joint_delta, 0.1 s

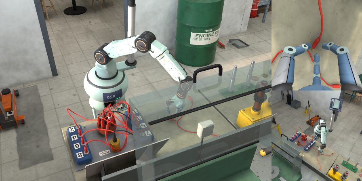R joints -35 49 79 -15 61 -112, 444 284 56, -10 -26 -96, -92 39 -1, 34, tips 0 -25 147, 22 13 147, -21 13 146. Torso joints 282. Base. Camera 1617 -423 1280, -74 29 -60, 38 92 -3

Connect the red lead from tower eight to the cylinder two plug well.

R504512517496472509501t500500501i500500500m499500500
